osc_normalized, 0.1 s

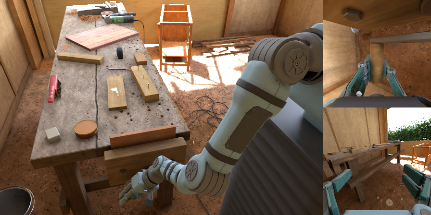R 355 -295 832, 76 64 -7, 63 -77 -11, 120. L 188 550 649, 16 57 -81, 0 -82 -57, 24. Camera -324 556 1449, 77 -21 -60, -26 -97 0

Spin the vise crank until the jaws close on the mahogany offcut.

[0.000, 0.001, 0.000, 0.000, 0.000, 0.000, -1.00, 0.000, -0.046, 0.127, 0.000, 0.000, 0.000, 0.69]
